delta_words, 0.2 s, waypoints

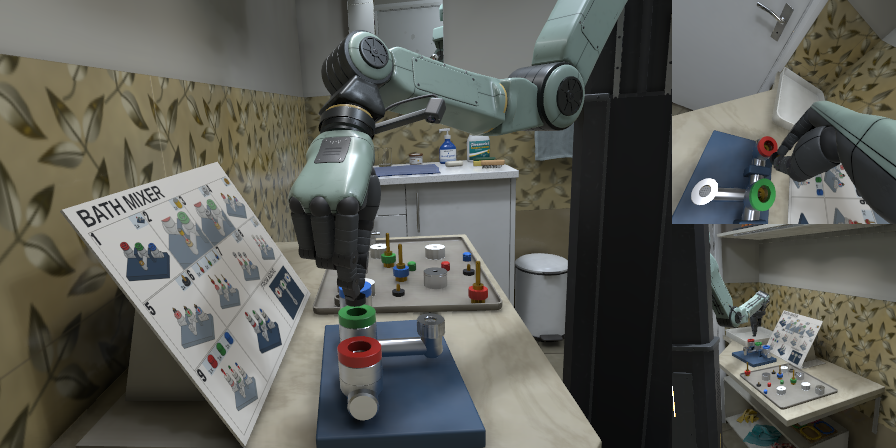R 6 181 490, 1 100 1, -36 1 -93, 0, tips 19 47 148, 22 68 149, 8 54 76, -14 52 67. Base. Camera 337, -2 23 97, 100 7 0

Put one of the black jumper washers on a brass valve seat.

R down 10 near 32 tipleft 1t501506498i501494498m500500500r500500500
